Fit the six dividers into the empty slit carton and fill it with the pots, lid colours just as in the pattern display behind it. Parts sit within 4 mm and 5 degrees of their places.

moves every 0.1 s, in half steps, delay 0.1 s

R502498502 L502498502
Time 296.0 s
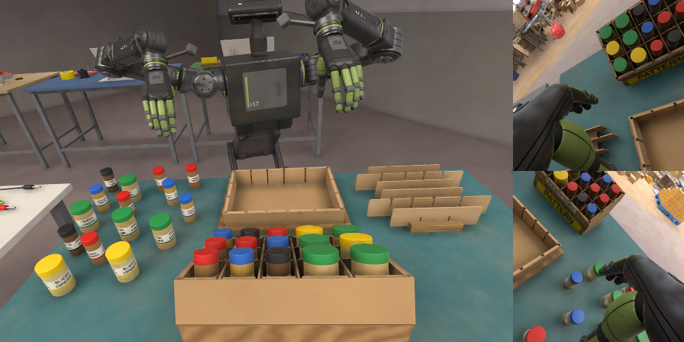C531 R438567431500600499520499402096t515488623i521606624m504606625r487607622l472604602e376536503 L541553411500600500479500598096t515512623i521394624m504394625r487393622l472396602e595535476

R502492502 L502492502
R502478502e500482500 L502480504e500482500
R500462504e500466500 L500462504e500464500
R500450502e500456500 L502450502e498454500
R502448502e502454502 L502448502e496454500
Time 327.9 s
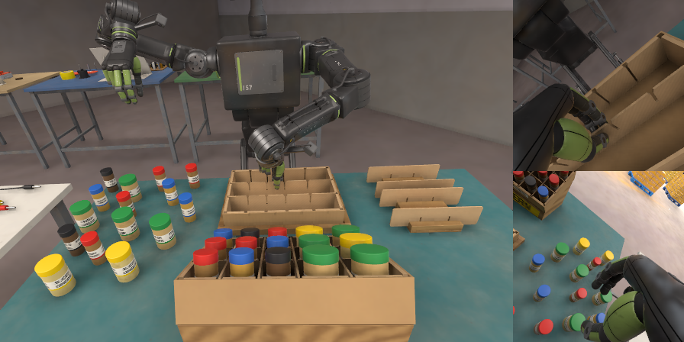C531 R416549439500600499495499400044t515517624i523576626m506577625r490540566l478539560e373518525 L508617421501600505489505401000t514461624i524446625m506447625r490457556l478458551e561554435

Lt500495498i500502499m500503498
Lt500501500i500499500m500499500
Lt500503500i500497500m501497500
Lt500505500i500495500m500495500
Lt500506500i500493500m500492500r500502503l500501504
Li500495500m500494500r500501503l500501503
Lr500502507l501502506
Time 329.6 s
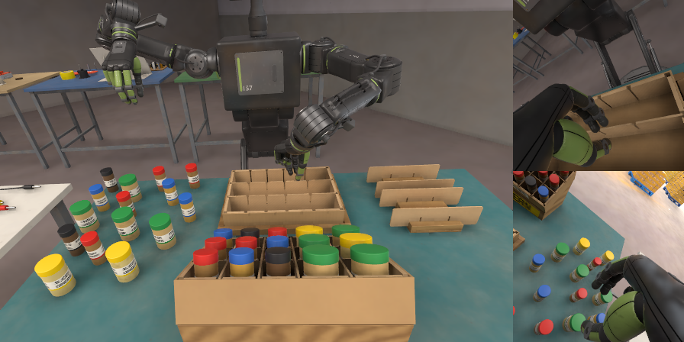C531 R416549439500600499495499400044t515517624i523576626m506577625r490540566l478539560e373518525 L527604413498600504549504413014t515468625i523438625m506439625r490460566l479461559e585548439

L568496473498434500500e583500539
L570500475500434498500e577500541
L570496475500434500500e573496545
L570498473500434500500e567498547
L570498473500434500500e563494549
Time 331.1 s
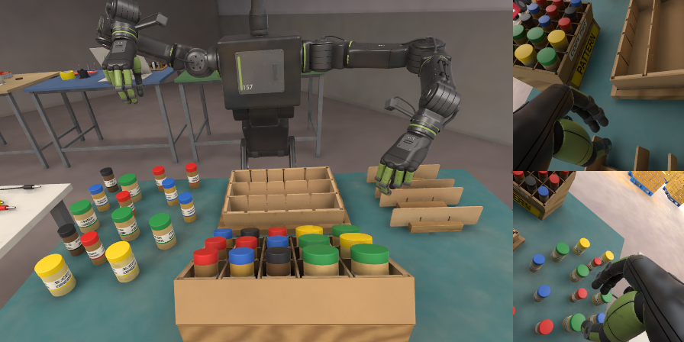C531 R416549439500600499495499400044t515517624i523576626m506577625r490540566l478539560e373518525 L580605390499600499574501567014t515468625i523438625m506439625r490460566l479461559e626544474

L566498473502434498500e508488516
L568502473500434498500e506490512
L566504473500434498500e502492504
L562506475502438500500e498494496
L550508479500450500500
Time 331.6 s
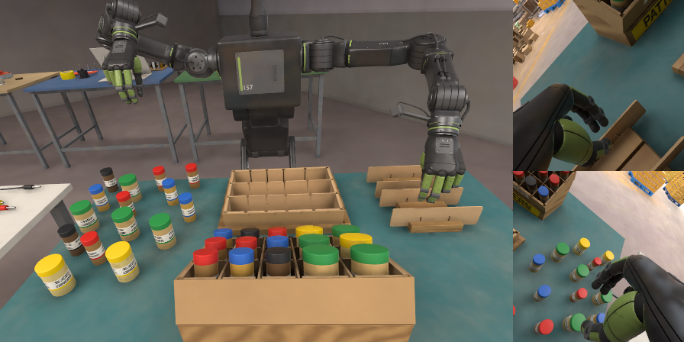C531 R416549439500600499495499400044t515517624i523576626m506577625r490540566l478539560e373518525 L599606382499600500518500598014t515468625i523438625m506439625r490460566l479461559e627542477

L536512485500464498500
L518508492500480498500
L506502498
hold
hold
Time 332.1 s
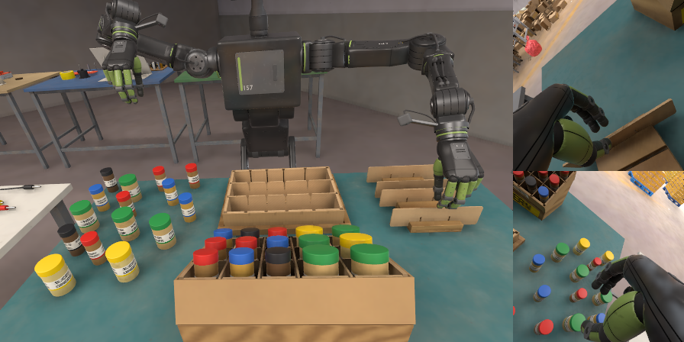C531 R416549439500600499495499400044t515517624i523576626m506577625r490540566l478539560e373518525 L603608381500600500506500600014t515468625i523438625m506439625r490460566l479461559e626542476

hold
hold
L498498502
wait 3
L500516502
L500536502500498500500
L500540502
L500528502
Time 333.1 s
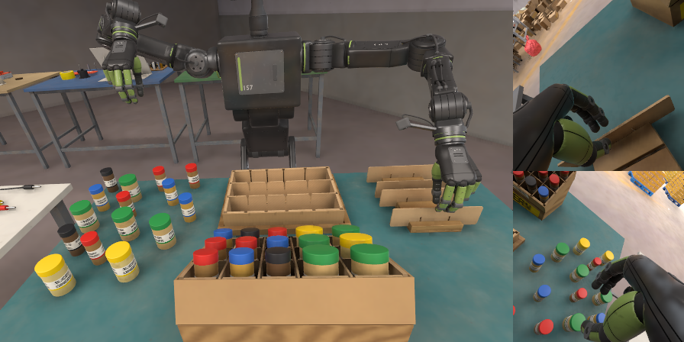C531 R416549439500600499495499400044t515517624i523576626m506577625r490540566l478539560e373518525 L603614381500600500505500600014t515468625i523438625m506439625r490460566l479461559e626544475

L500514502
L500504502
hold
hold
Lt500494500i500503501m500504501
hold
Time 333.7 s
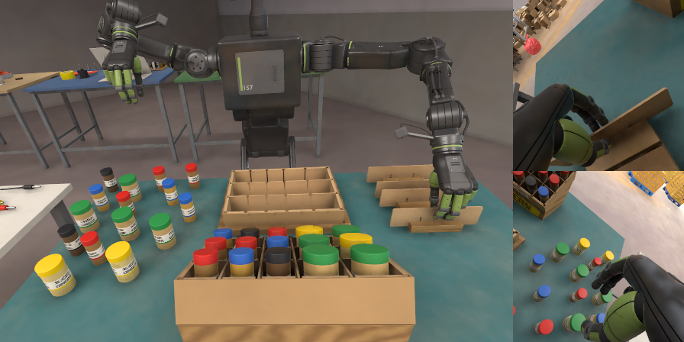C531 R416549439500600499495499400044t515517624i523576626m506577625r490540566l478539560e373518525 L603616381500600500505500600013t515467625i523439625m506439625r490460566l479461559e626545475

Lt500494500i500504500m500505500
Lt500494500i500506500m500506500
Lt500495500i500506500m500506500
Lt500497500i500506500m500503500
Lt501495498i500502499m500502498
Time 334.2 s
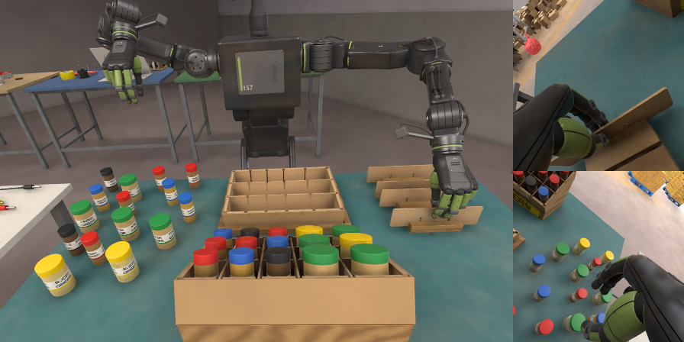C531 R416549439500600499495499400044t515517624i523576626m506577625r490540566l478539560e373518525 L603616381500600500505500600000t514461626i524446626m506446627r490460566l479461559e626545475

Lt501490496i499503498m500503497r500500498l500500499
L500494500t502486495i499504498m500505497r500500497l500500497
L500468500t501488496i499505498
L494440504500504500500r500500497l501500497
L476430512500516500500m499506497r500500497
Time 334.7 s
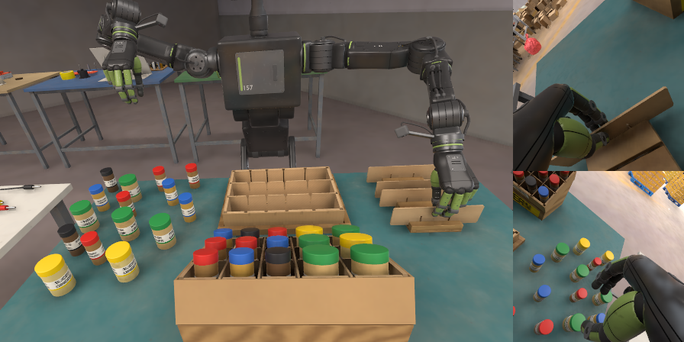C531 R416549439500600499495499400044t515517624i523576626m506577625r490540566l478539560e373518525 L603612381500600500505500600000t515459625i524445626m507445626r491460563l479460556e626543476

L452436523500528500500l500499498e506478516
L429452533498544500500r500500497l500500498
L411470539498556500500
L405484542500560502500r499500497l500499498
L403492542500560502500
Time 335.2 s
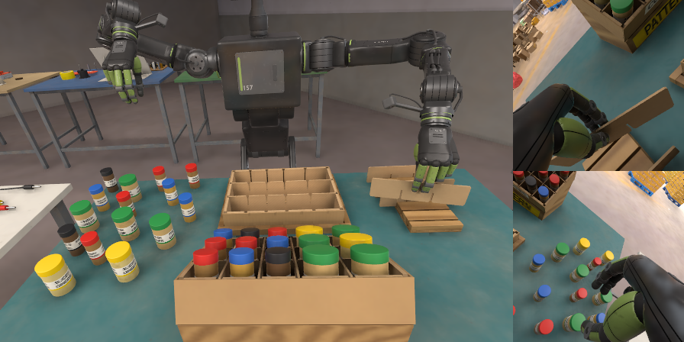C531 R416549439500600499495499400044t515517624i523576626m506577625r490540566l478539560e373518525 L586599388500600499540501591000t515459625i524445626m506445625r491460559l479460553e627541478

L403498544500560502500
L403498544500560502500r500499499l500499499e486496474
L403498544500562502500
L405498542500560502500
L405500544500560502500r500499499l500500499
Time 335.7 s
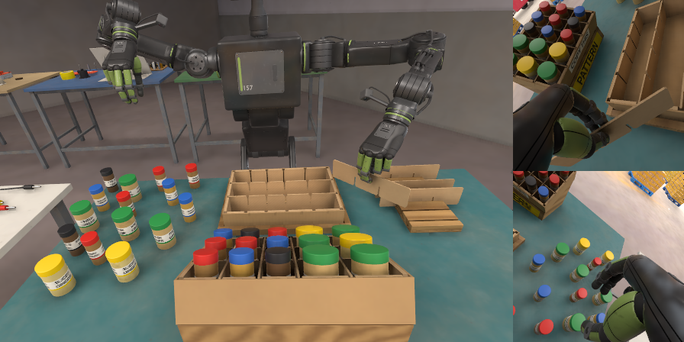C531 R416549439500600499495499400044t515517624i523576626m506577625r490540566l478539560e373518525 L560599399499600499583501555000t515459625i524445626m506445625r490459557l478458552e623541471

L405498542500560502500
L409498542500558502500e459502447
L415500539500554502500r500498499e459502451
L431500531500542502500e463506459
L450502523500530502500e469504469
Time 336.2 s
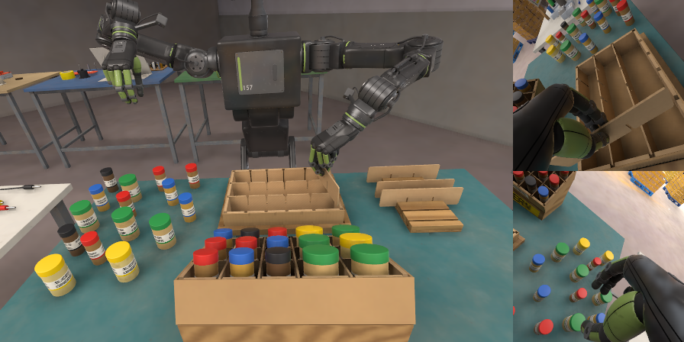C531 R416549439500600499495499400044t515517624i523576626m506577625r490540566l478539560e373518525 L535599410498600500600502506000t515459625i524445626m506445625r490457556l478458551e613542458

L476500512500516502500e484500484
Le494500494
L502498502
L502500502500500500500
L502500500498500500500
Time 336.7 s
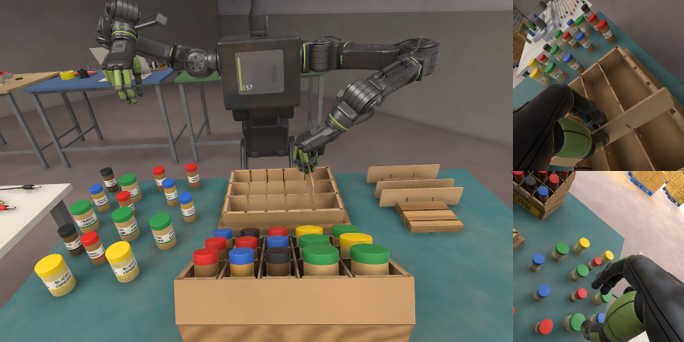C531 R416549439500600499495499400044t515517624i523576626m506577625r490540566l478539560e373518525 L530600412497600500600503496000t515459625i524445626m506445625r490457556l478458551e611542456

L504502498496500502500
L506506496492498504500
L504510498
L502510502496500502500
L502510504
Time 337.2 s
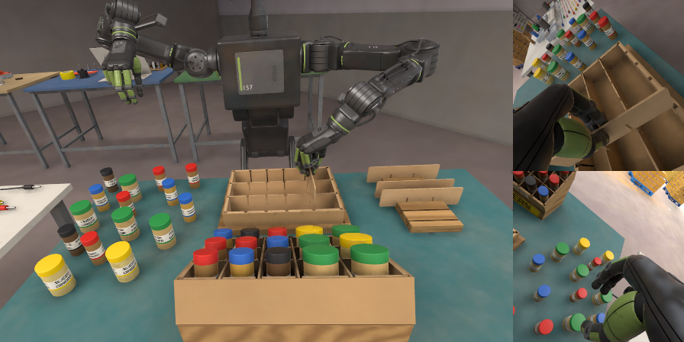C531 R416549439500600499495499400044t515517624i523576626m506577625r490540566l478539560e373518525 L531602411496600496600504496000t515459625i524445626m506445625r490457556l478458551e612544457

L502510504498500500500
L500508504
L500504506
L502504504504500500500
L502506500506500500500
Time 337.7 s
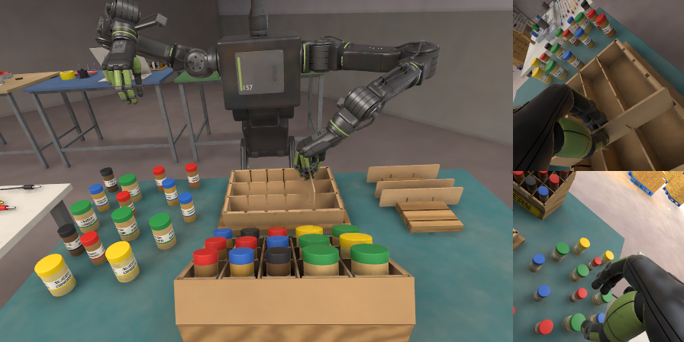C531 R416549439500600499495499400044t515517624i523576626m506577625r490540566l478539560e373518525 L531604411495600496600504496000t515459625i524445626m506445625r490457556l478458551e613545457

L500508496506500500500
L500510496506500500500
hold
hold
hold
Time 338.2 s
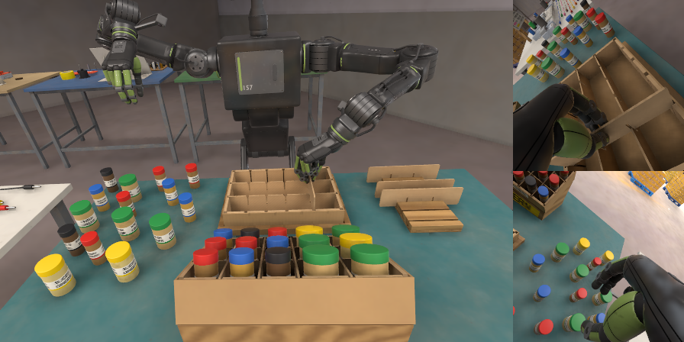C531 R416549439500600499495499400044t515517624i523576626m506577625r490540566l478539560e373518525 L531606411496600501600504496000t515459625i524445626m506445625r490457556l478458551e611546456

hold
hold
L504498502
hold
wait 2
L498502500500500496500t502483494i498509497m499508497r500500501l501500501
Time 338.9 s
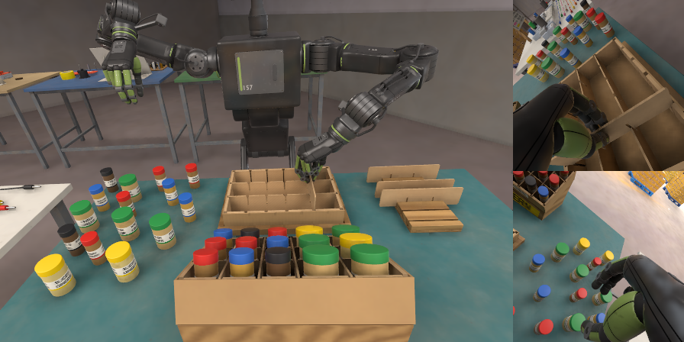C531 R416549439500600499495499400044t515517624i523576626m506577625r490540566l478539560e373518525 L531606411496600500600504496000t515459625i524445626m506445625r490457556l478458551e611546456

L498508500500500492500t503477490i497512495m499511495
L498520502
L500528502t503477490r499500499
L502534502i497512495m500511494l500500499
L502534502
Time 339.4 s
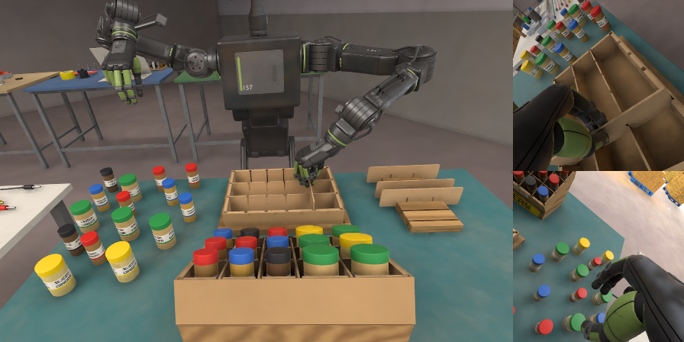C531 R416549439500600499495499400044t515517624i523576626m506577625r490540566l478539560e373518525 L531612411499600501600501496000t515458624i524446626m506446626r490457556l478458551e610548455

L500526502
L500518502500500500500
L502508502
L502502502
hold
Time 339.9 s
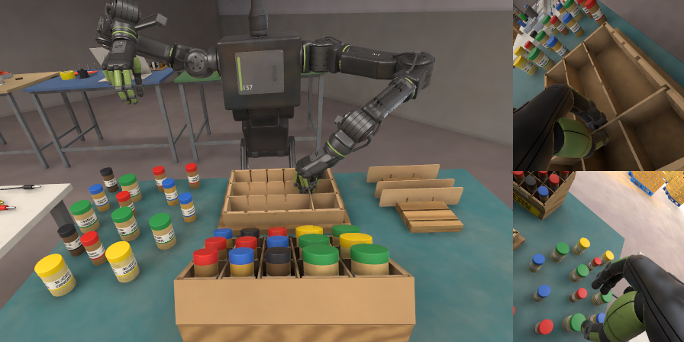C531 R416549439500600499495499400044t515517624i523576626m506577625r490540566l478539560e373518525 L530617411499600501600501496000t515458624i523446626m508446625r489457556l478458551e609550454

hold
Lt501488496i499506498m499506498
Lt499500500i500501500m500501500
Lt500502500i500498500m500498500
Lt500504500i500496500m500496500
Lt500508499i500491500m500492499r500501502l500501501
Lt500508499m499493499r501503503l501502505
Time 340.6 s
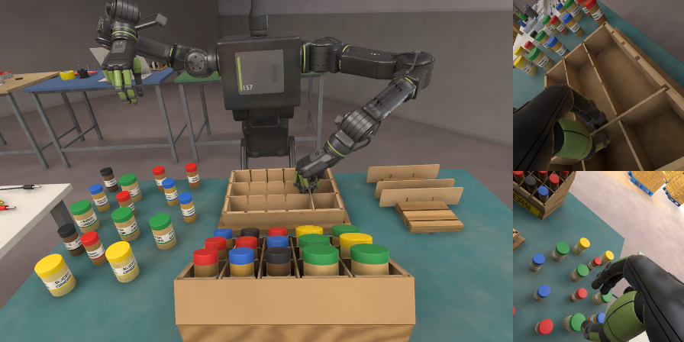C531 R416549439500600499495499400044t515517624i523576626m506577625r490540566l478539560e373518525 L531617411499600501600501496004t515462625i524443626m508443626r489457556l478458551e609550454

Lt500505500i500497500m499497500r500502506l500501504
Lr500501504l501502504
L500482502l500501504
L502454502r500500502l501501504e504474502
L512444500500494500500r500500502l500499503
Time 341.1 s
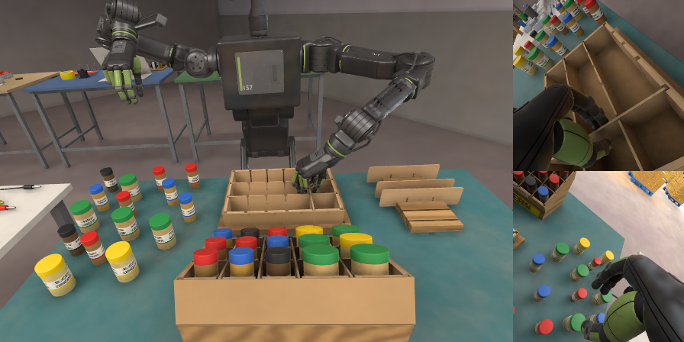C531 R416549439500600499495499400044t515517624i523576626m506577625r490540566l478539560e373518525 L531613411499600501600501496015t515468625i524438626m507438625r490460562l478461558e610548455

L530454499500482500500r500500502l501500502
L552472495500468500500r500500502
L576488491500454500500r500500502
L592498490500446500500r500500502
L598498490500442500500e551488573
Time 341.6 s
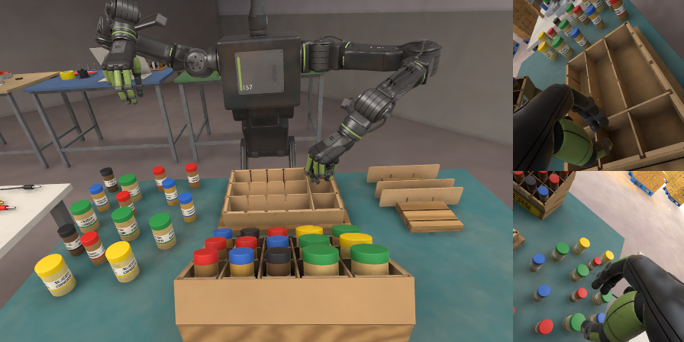C531 R416549439500600499495499400044t515517624i523576626m506577625r490540566l478539560e373518525 L544607409499600500597501524015t515468625i524438626m507438625r490460565l479461560e621544467

L600498488500440500500
L600498486500438498500
L600498486502438498500
L600498486500440500500
L600500488500440498500
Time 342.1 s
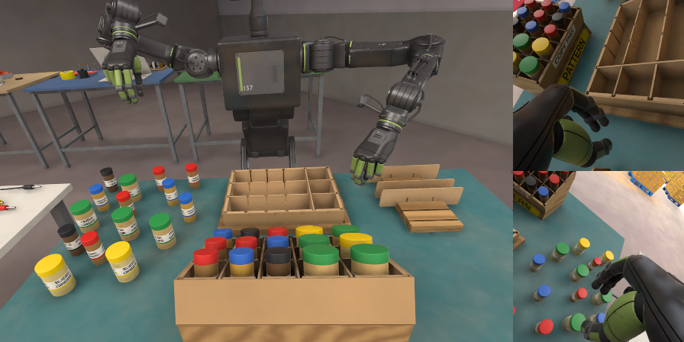C531 R416549439500600499495499400044t515517624i523576626m506577625r490540566l478539560e373518525 L573606405499600500565501576015t515468625i524438626m507438625r490460566l479461560e630544485

L600500488500438498500
L598500486500440498500
L596500486502442498500
L582500489502448498500
L562502491500460498500
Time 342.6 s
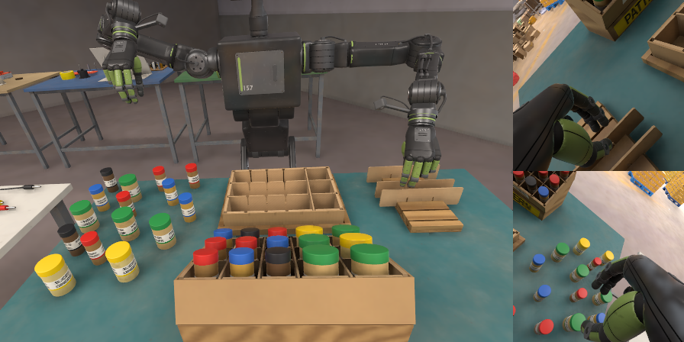C531 R416549439500600499495499400044t515517624i523576626m506577625r490540566l478539560e373518525 L599607402500600500516500599015t515468625i524438626m507438625r490460566l479461560e633545494

L538502495500476500500e500496506
L516500500500490500500e498496502
Le500498500
L498500500
hold
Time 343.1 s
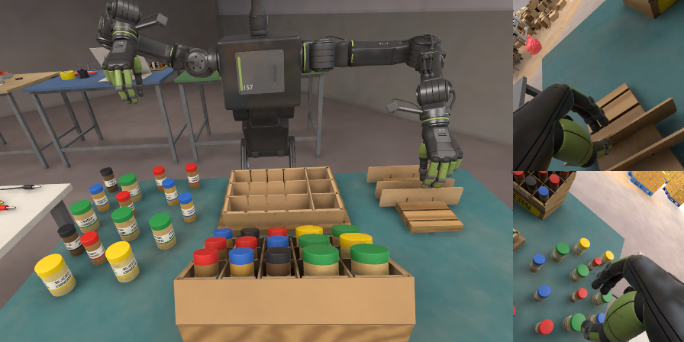C531 R416549439500600499495499400044t515517624i523576626m506577625r490540566l478539560e373518525 L604607401500600500505500600015t515468625i524438626m507438625r490460566l479461560e634545495

L498510500
L496528500
L496538498
L498534498
L500524500
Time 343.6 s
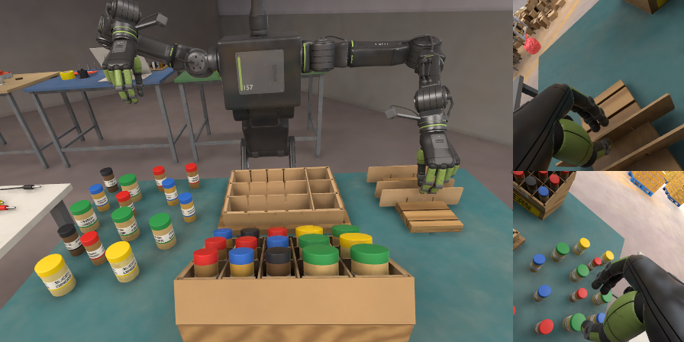C531 R416549439500600499495499400044t515517624i523576626m506577625r490540566l478539560e373518525 L604613400500600500506500600015t515468625i524438626m507438625r490460566l479461560e633546493

hold
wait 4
L498498500
hold
hold
hold
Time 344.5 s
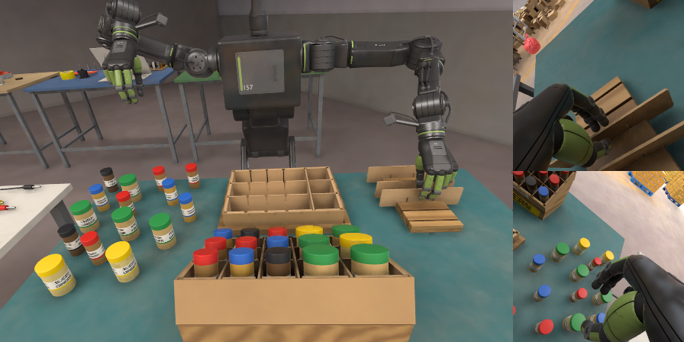C531 R416549439500600499495499400044t515517624i523576626m506577625r490540566l478539560e373518525 L604616400500600500506500600015t515468625i524438626m507438625r490460566l479461560e633546492

Lt500494500i500506500m500505500
hold
Lt500494500i500507500m500506500
Lt500494500i500507500m499506500
Lt500495500m500506500
Lt500498499i499503499m500501499
